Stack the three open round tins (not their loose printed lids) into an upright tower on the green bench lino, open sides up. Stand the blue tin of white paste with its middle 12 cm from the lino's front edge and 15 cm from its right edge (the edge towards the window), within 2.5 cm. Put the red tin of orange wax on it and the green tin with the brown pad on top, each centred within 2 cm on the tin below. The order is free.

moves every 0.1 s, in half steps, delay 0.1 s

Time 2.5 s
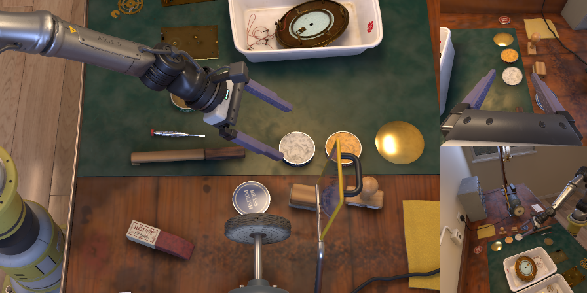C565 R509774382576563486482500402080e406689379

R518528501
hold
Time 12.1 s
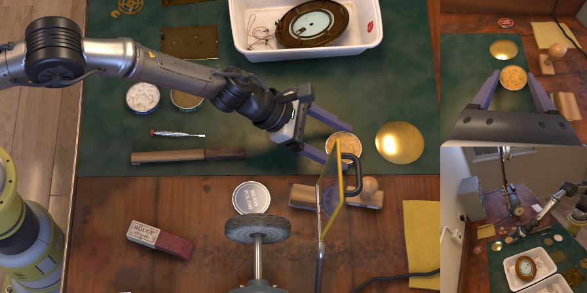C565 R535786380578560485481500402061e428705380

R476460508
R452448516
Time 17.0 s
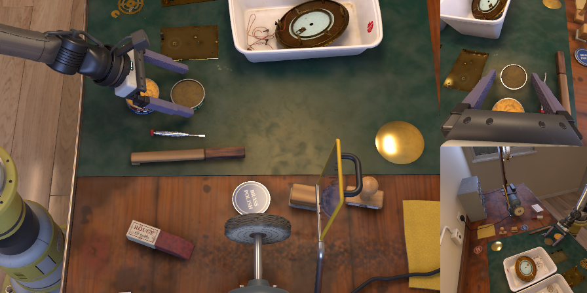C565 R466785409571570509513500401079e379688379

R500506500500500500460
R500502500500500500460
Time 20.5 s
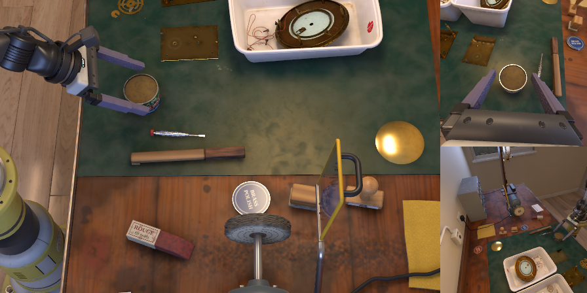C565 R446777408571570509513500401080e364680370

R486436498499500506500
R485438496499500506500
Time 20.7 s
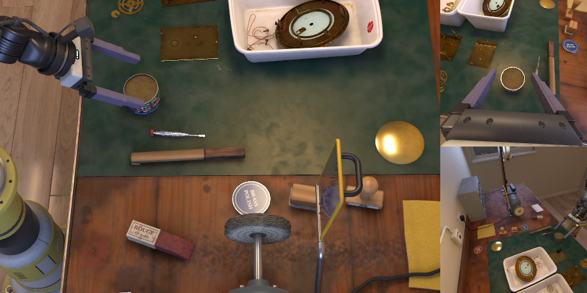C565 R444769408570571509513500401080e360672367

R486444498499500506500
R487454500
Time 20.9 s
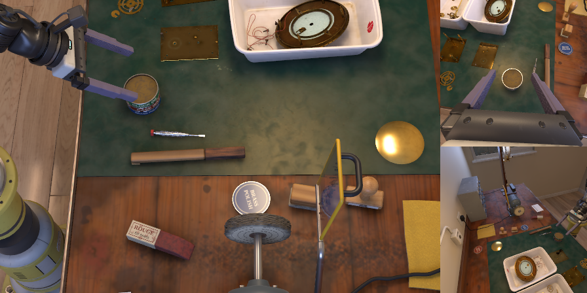C565 R443762407568573509513500401080e357669364

R490466500e476502475
R494480499
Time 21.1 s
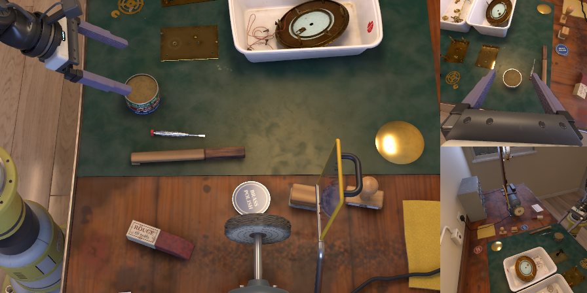C565 R441758407567574509513500401080e355669361

hold
hold
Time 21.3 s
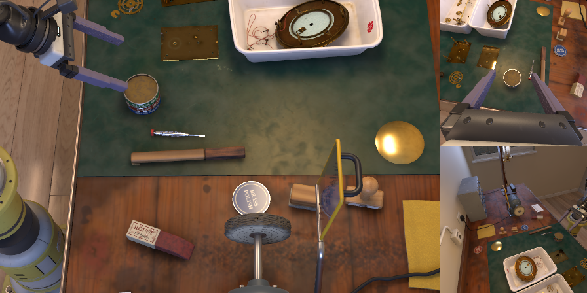C565 R441756407567574509513500401080e354670360

hold
hold
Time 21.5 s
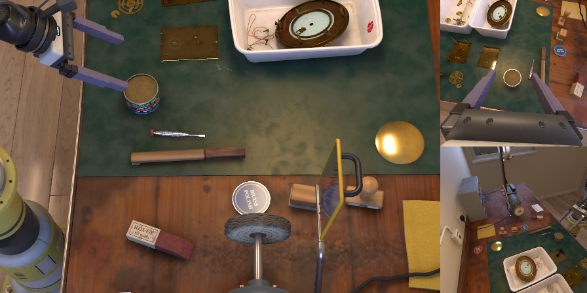C565 R441756407567574509513500401080e354670360

hold
hold
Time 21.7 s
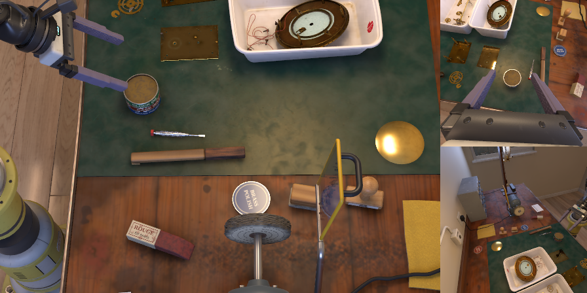C565 R441756407567573509513500401080e354670360

hold
hold
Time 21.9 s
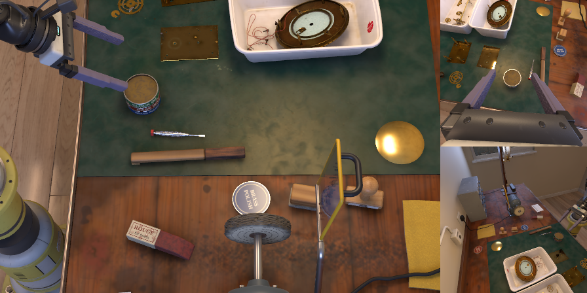C565 R441756407567573509513500401080e354670360

hold
hold
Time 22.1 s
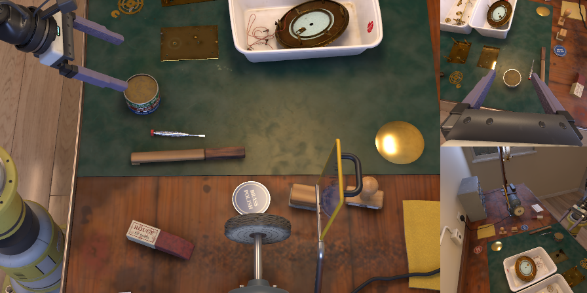C565 R441756407567573509513500401080e354670360

done
